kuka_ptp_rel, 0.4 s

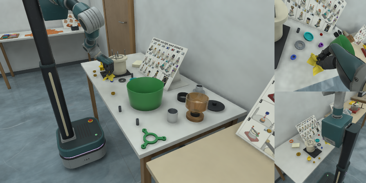R joints 41 67 -113 128 -10 -81 128, 271 -252 848, -1 -2 -100, 87 -49 0, 0, tips 16 41 125, 22 51 125, 6 48 126, -10 43 56, -22 42 51. Torso joints 844. Base. Camera -42 -1395 1333, 36 80 -48, 90 -43 -4

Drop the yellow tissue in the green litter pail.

PTP_REL {A1 3.96, A2 8.98, A3 5.98, A4 3.03, A5 11.10, A6 0.95, A7 0.45}
